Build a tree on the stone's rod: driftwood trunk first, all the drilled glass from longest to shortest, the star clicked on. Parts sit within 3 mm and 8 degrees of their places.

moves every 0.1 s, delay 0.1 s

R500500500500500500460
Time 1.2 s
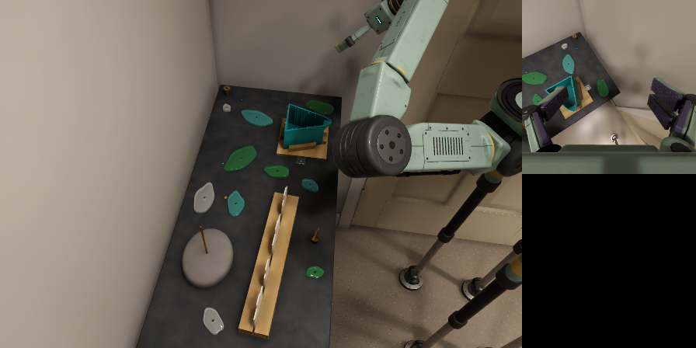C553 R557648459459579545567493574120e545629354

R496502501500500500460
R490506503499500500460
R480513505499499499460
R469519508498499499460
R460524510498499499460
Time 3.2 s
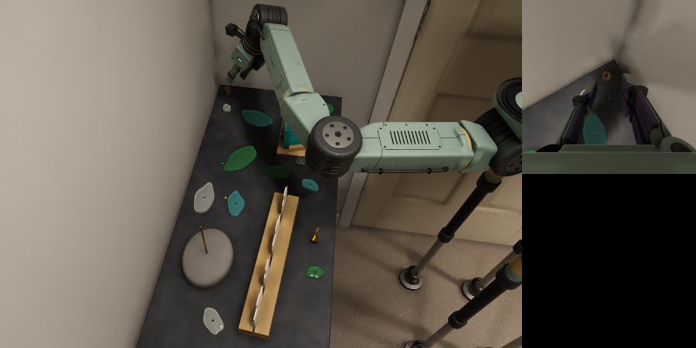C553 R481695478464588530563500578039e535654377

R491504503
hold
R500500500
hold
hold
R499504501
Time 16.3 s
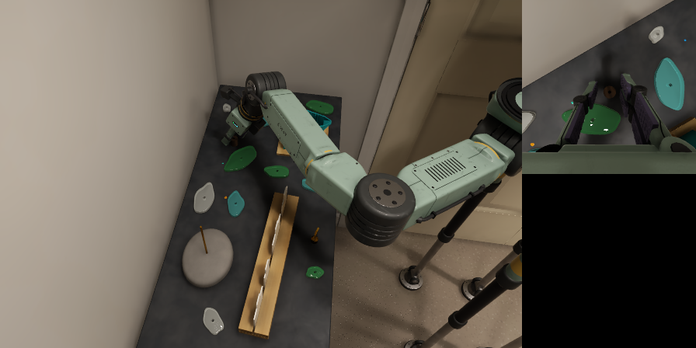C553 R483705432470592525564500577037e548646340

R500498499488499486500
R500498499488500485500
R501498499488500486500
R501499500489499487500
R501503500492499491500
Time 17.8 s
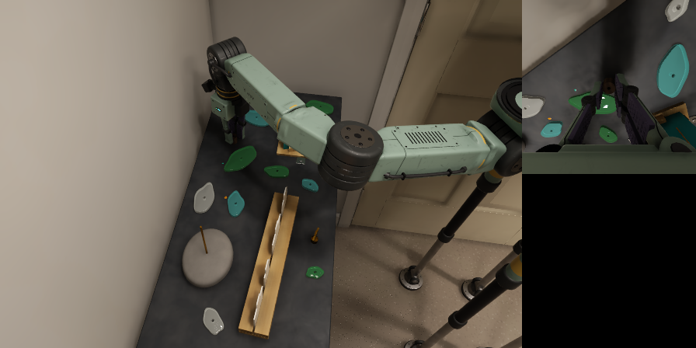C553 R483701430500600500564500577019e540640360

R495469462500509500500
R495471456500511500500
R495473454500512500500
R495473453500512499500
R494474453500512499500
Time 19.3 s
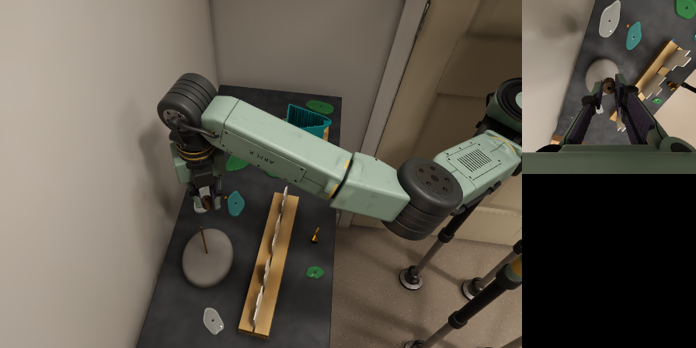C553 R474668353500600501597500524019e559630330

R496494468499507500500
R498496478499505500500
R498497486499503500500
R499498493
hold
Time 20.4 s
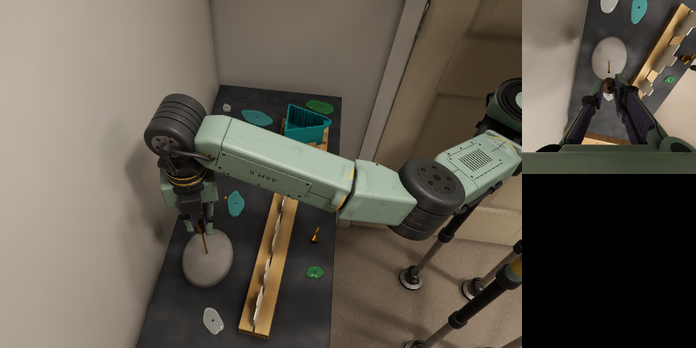C553 R472667344500600500599500516019e558629331

R499509507
R500506503
hold
R500500500
hold
R500501500
R500503500
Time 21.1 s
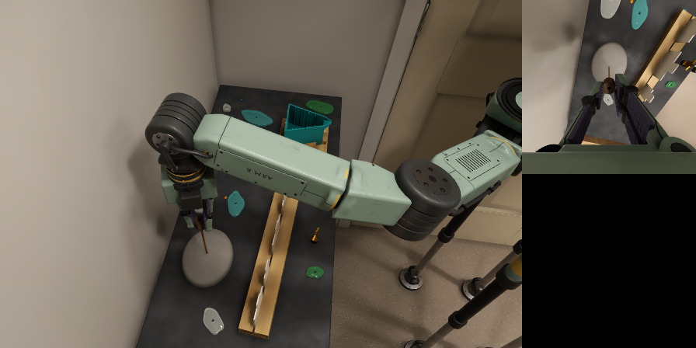C553 R472669346500600500599500516019e558631331

R500505500
R500505500
R500504500
hold
R500501500
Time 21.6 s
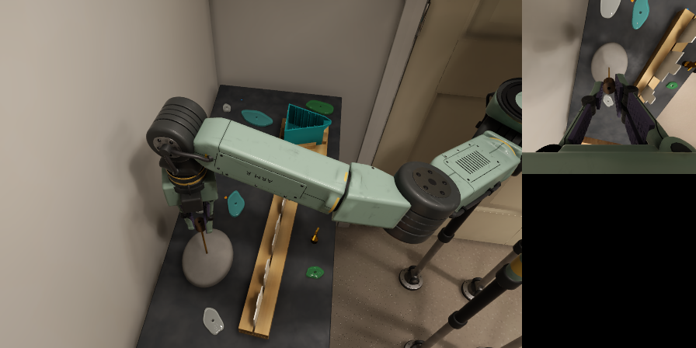C553 R472671346500600500599500516019e558632330

hold
hold
R500508500
R500519500
R500534499
R500544500
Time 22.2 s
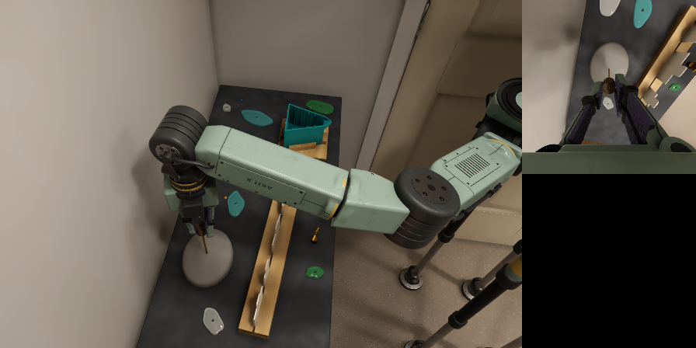C553 R472679346500600499599500516019e559635328

R500545500
R500538500
R500527500
R500518500
R500508500
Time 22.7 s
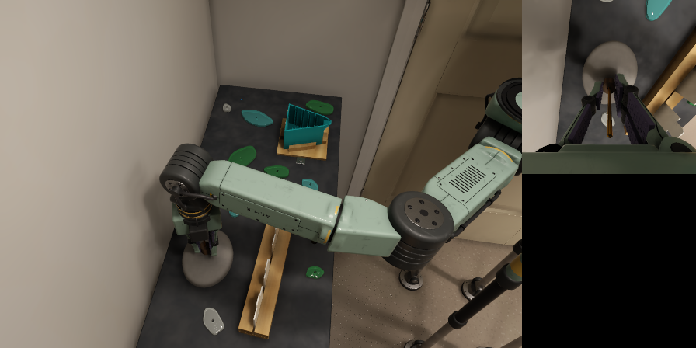C553 R472697346500600500599500516019e559644325

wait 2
R500500500
R500502500
R500504500
R500505500
R500504500
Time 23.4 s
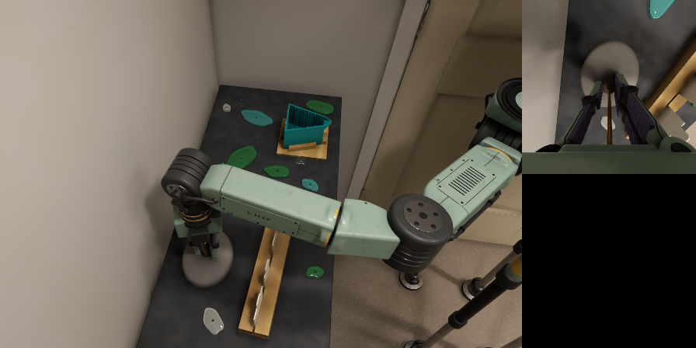C553 R472699346500600500599500516019e559645324

R500500500
hold
hold
hold
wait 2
R500500500500500500516
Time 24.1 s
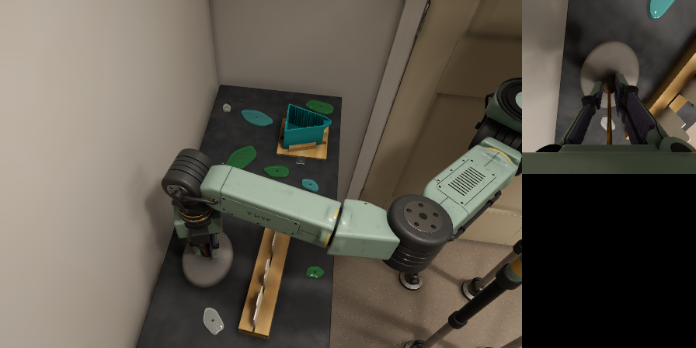C553 R472699346500600500599500516019e559645324

hold
hold
hold
hold
hold
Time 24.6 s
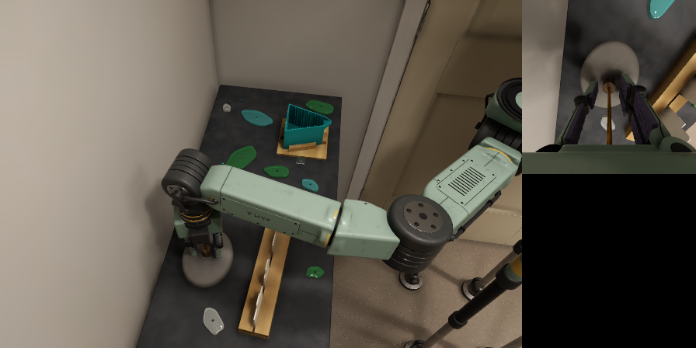C553 R472699346500600500599500516035e559645324

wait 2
R500493501500501500500
R501486504500502501538
R504483515500505504500
R508486527499509507500
R510492537498513510500
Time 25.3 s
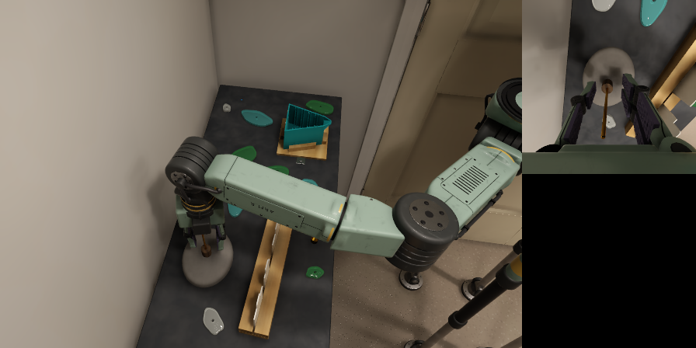C553 R474693352494600499599506509050e562641323

R511499541498515511500
R512504542498516510500
R512504542498515510500
R512504543498515511500
R512503544498516511500
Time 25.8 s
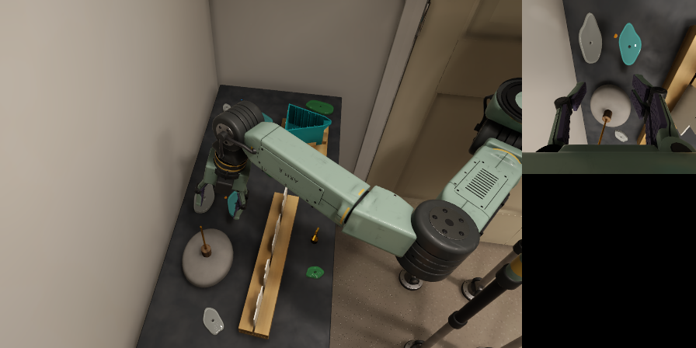C553 R480694375474597498595525481073e566640319

R511503543498515511500
R511503543499515511500
R512504543499515510500
R512504543498515510500
R512504543498516511500e492504507
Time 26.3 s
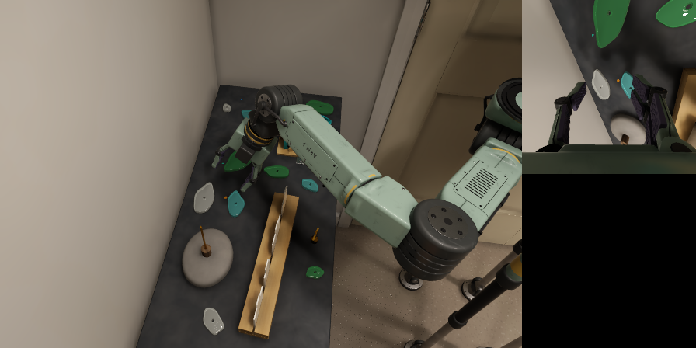C553 R486695397456590504579541455073e564640320

R512503542498516511500e491506508
R511503537498513509500
R509503531499511508500
R506502523499508506500
R504501514500505504500
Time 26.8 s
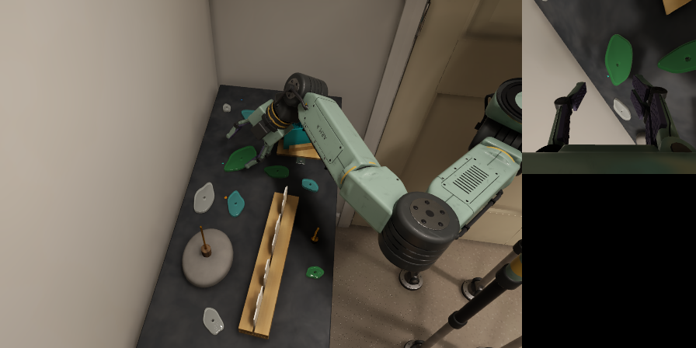C553 R491697416444582513559551437073e560642324

R502500506
R501500502500501500500
hold
hold
R499502500499500497500
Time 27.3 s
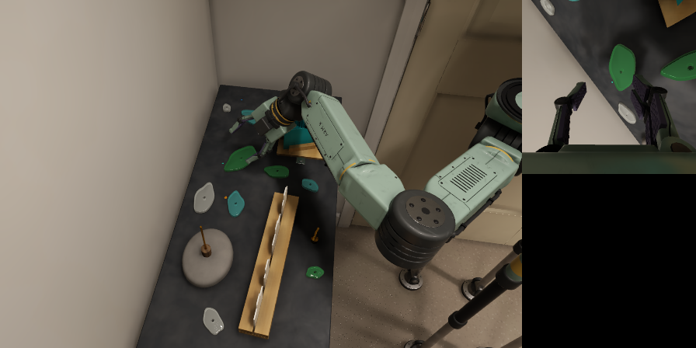C553 R491697417443581514557551436073e559642325

R498504500498500493500
R497507500497500488500
R496509500496500484500
R496510501496500482500
R497510502496500481500
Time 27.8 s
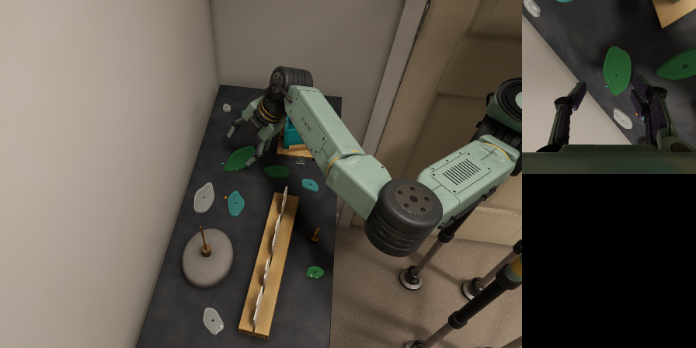C553 R490701417463592509567534434073e554641332

R497510502495500481500
R497510501495500481500
R497510501496500483500
R497510501496500486500
R498511500497500490500
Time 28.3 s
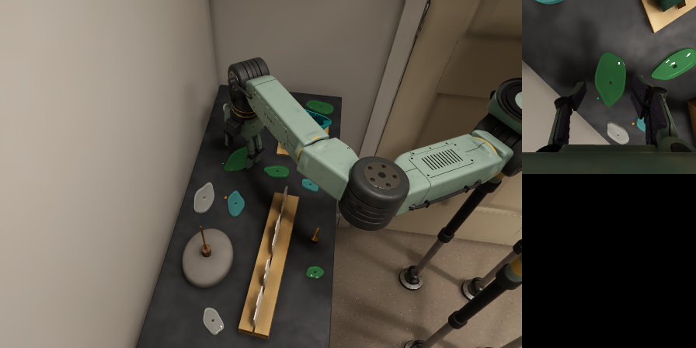C553 R488705418492600503573508432073e547643342

R499512500498500494472
R499509500
R500506500
hold
hold
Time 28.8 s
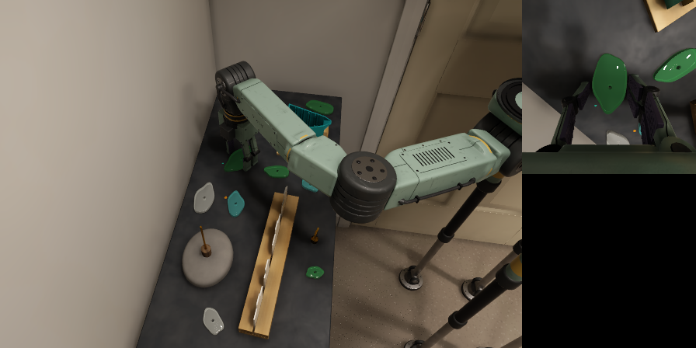C553 R488710418500600500573500432056e544646347

hold
R499492500500500500496
R499482497500498500500
R496471488500493500500
R492464478500488500500
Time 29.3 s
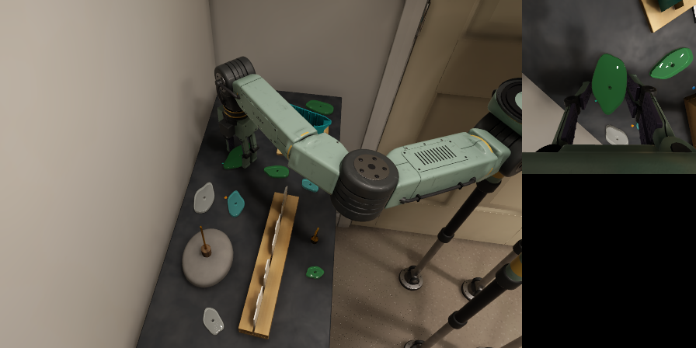C553 R487703416500600500576500435055e545643346

R489460471500484500500
R487461466500481500500
R486463462500480500500
R486466461500480500500
R485469459500480500500
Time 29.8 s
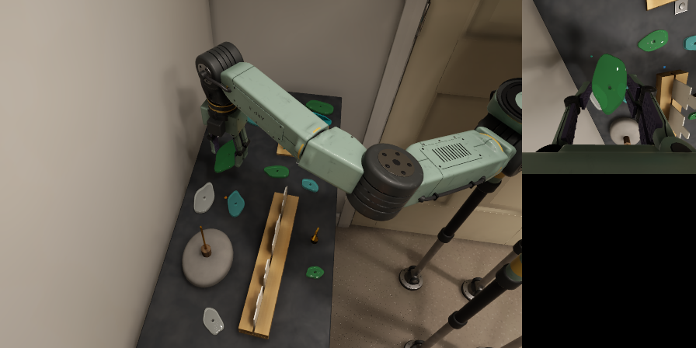C553 R480684398500600501593501464055e550633341

R484472456500480500500
R484478456499480500500
R484481456499481500500
R485484460500483500500
R488487467500486500500
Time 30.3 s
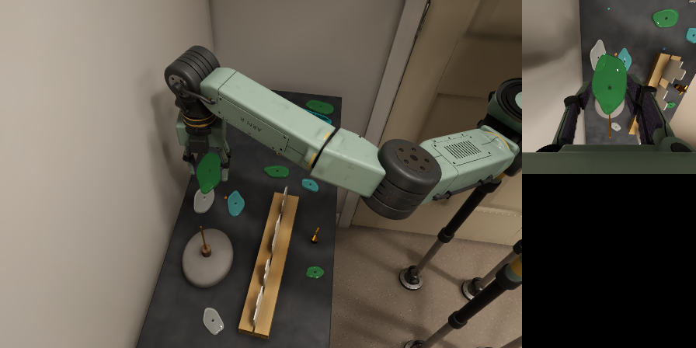C553 R472672375500600501600500499055e553629339

R492491477499490500500
R495494485499494501500
R497498493
hold
hold
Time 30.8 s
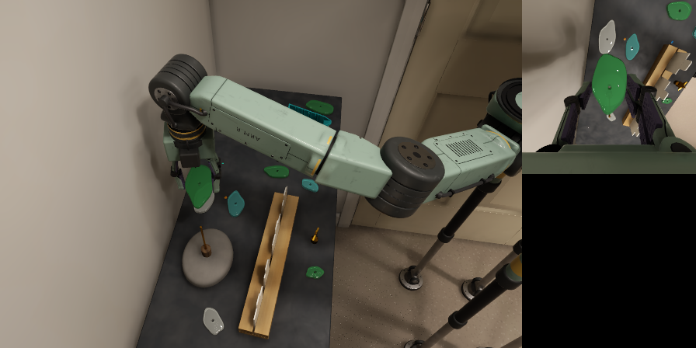C553 R470669368499600500600501509055e553628339

hold
R501500493
R502501482
R503502469
R503502459
R503502460
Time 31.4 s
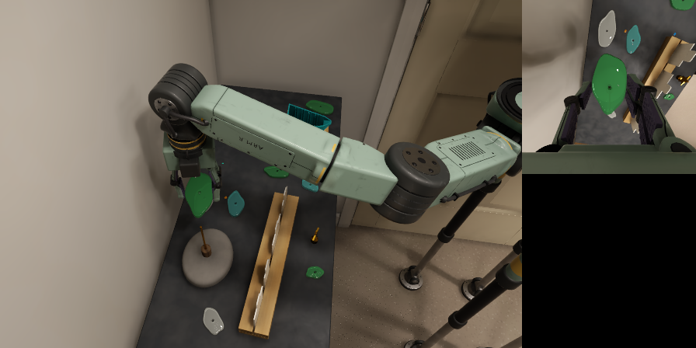C553 R471670358499600500600501509055e557628334

R503503467
R502506481
R501509491
R500510497
R500509499
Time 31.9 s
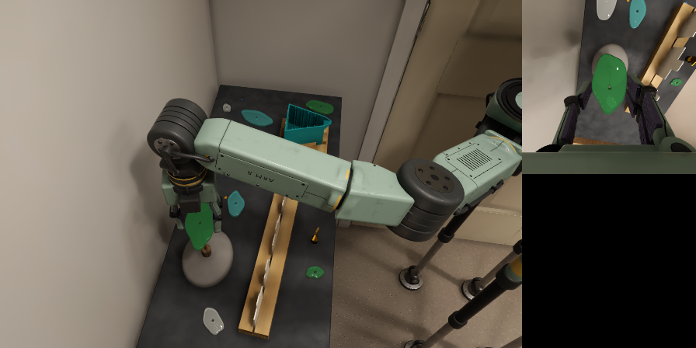C553 R472673346499600500600501509055e559630330

hold
hold
hold
R500507501
R500515501
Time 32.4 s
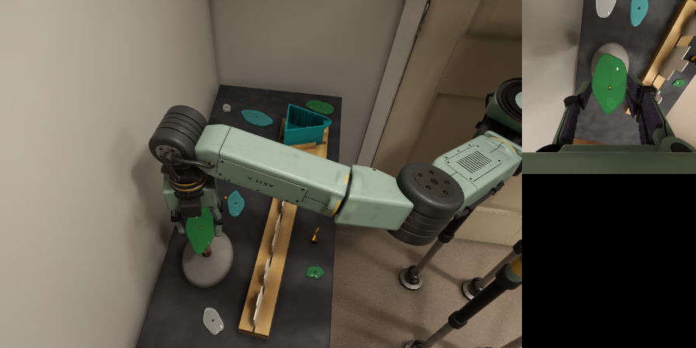C553 R472676346499600500600501509055e559631329

R500528500
R500535500
R500536500
R500530500
R500523500
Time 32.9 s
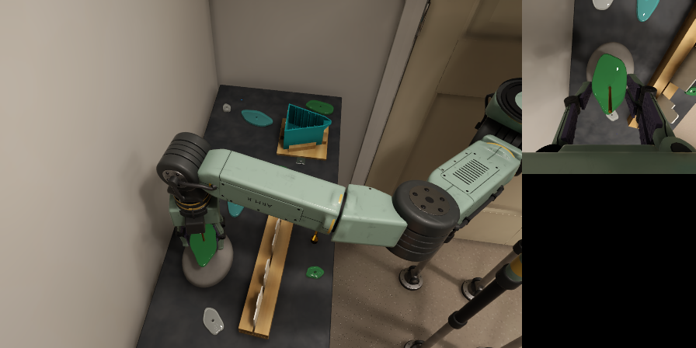C553 R472690346499600500600501509055e560637326

R500515500500500500517
R500506500
R500502500
hold
hold
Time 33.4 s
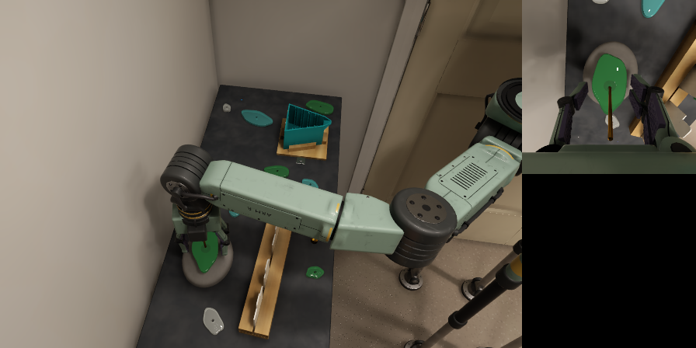C553 R472696346499600500600501509072e560641325

hold
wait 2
R500492501
R501485504501499500497
R505482517502496501497
R510484532504492503500
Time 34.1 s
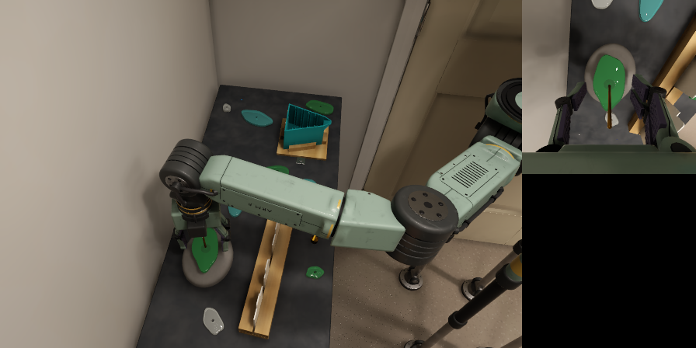C553 R472691349499600502599501511069e560638325

R513490544506490504500
R514496551508488505500
R515500554508487505500
R515500554508487505500
R515499554509488505500
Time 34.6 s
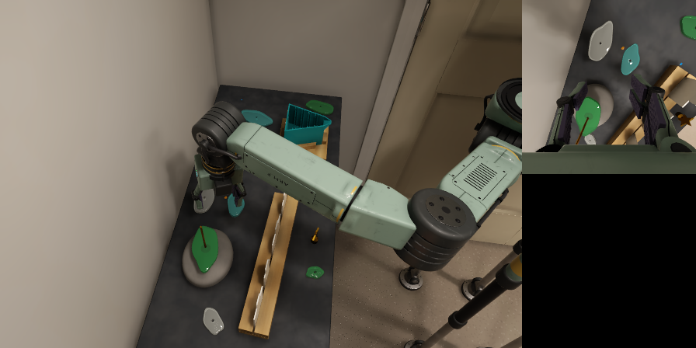C553 R480689375488599512594507533069e564637322

R515499555509488505500
R515500553508488505500
R515500554508488505500
R515500555509488505500
R515500554509488505500
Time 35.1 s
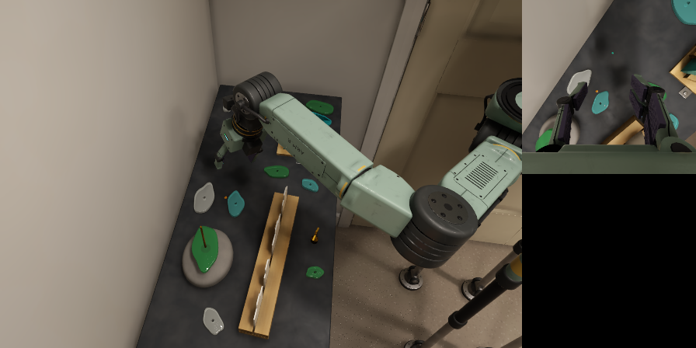C553 R488688404475594522584510554069e563635323

R515501554508487506500
R515503553508487506500
R515505553509488505500
R515508553509488505500
R514510551508488505500
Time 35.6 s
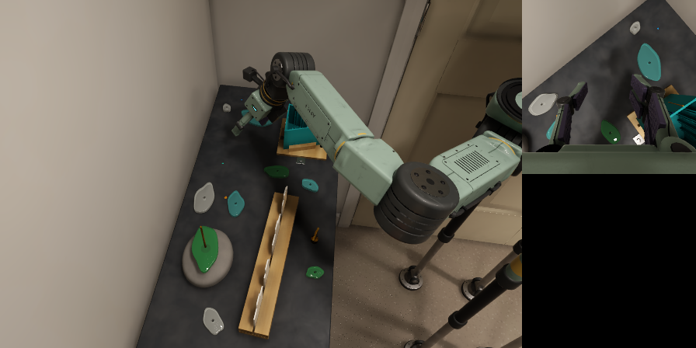C553 R495691433460587528568508573069e556631333

R513512547507489505500
R511512539506490504500
R509511530505492504500
R506508521504494503500
R504505514503497501500
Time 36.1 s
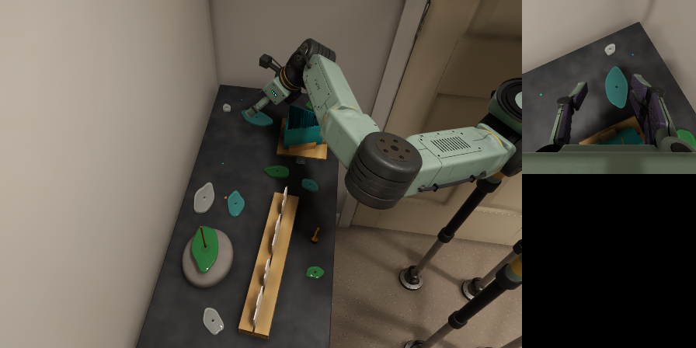C553 R501696452449581529554505584069e547632347

hold
hold
R500500500
hold
hold
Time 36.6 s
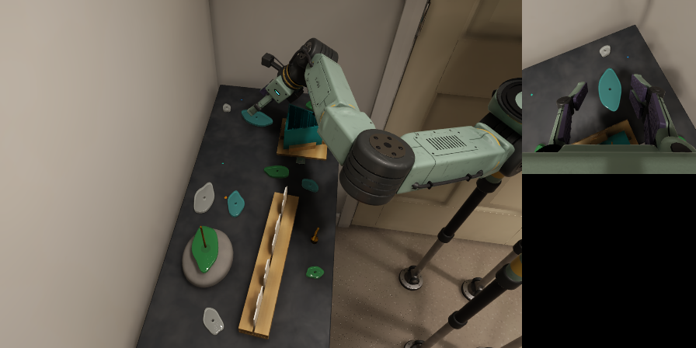C553 R501697454449581529553503584069e547633348

R499502500498500498500
R498504500496499494500
R497507501494499489500
R497509502492500485500
R497510502491500484500
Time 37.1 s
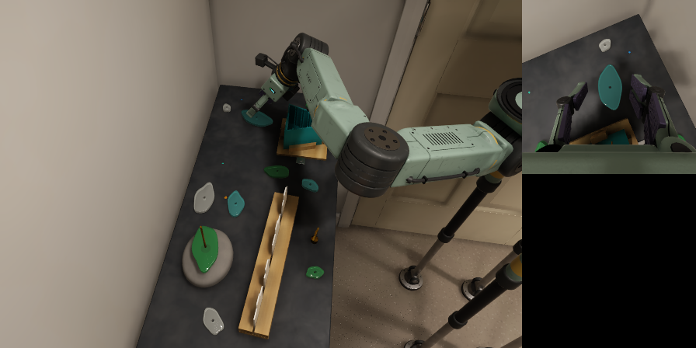C553 R500700454461589522553503585069e544633353

R497510502491500484500
R497510502490500483500
R497510502490500483500
R498510502491500484500
R498509501492500486500
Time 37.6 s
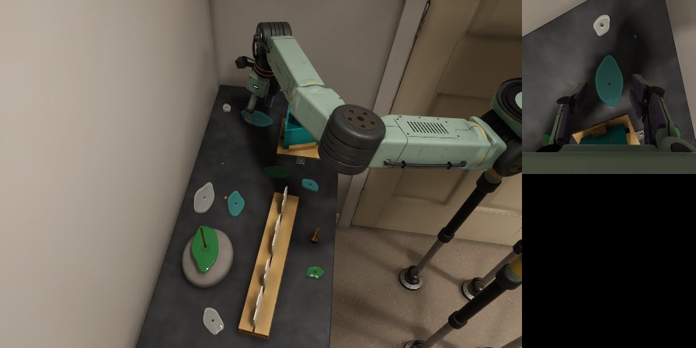C553 R499705455490599506554501584069e539637368

R499511501494500491500
R499512501497500495473
R500509500
R500505499
R500502500
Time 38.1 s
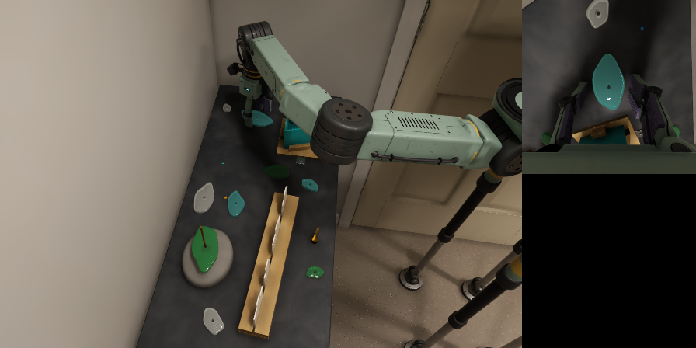C553 R498710455500600500554500584058e537641374

R499501500
hold
hold
R499493499500500500496
R499485497500501500500
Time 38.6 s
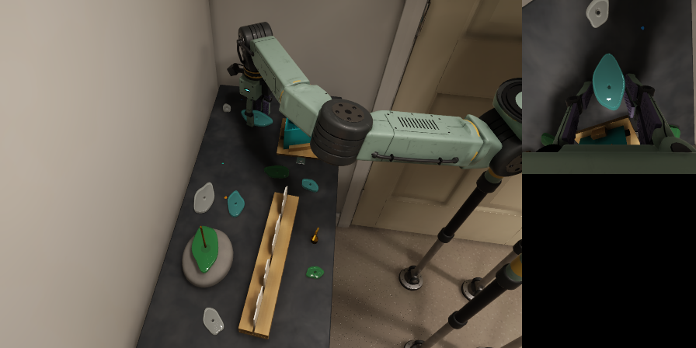C553 R498709455500600500554500584051e537641374

R495475486500504501500
R491470473500508500500
R488469462500510500500
R486471456500512500500
R485472454500513500500
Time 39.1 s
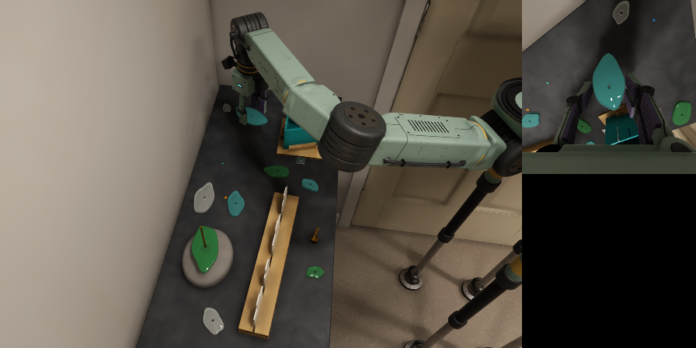C553 R493694440499600501566500575051e541634363

R485473453499513499500
R484474452499513499500
R484476451499514500500
R483478450500514500500
R484481450500513500500
